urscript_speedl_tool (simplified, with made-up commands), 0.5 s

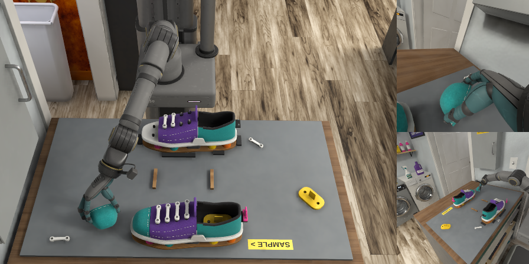R -250 1080 663, 16 91 -38, -91 -1 -41, 66, tips 13 -2 105, 18 74 106, 4 80 105. Base. Camera 1997, 1 75 67, 100 -1 0

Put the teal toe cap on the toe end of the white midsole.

speedl(in_tool([-0.116, -0.155, -0.130, -0.13, 0.00, 0.31]), a=5)
rq_move(92)
set_thumb([0.000, 0.000, 0.000])
set_index([0.000, 0.000, 0.000])
set_middle([0.000, 0.000, 0.000])
set_base([0.000, 0.000, 0.000])
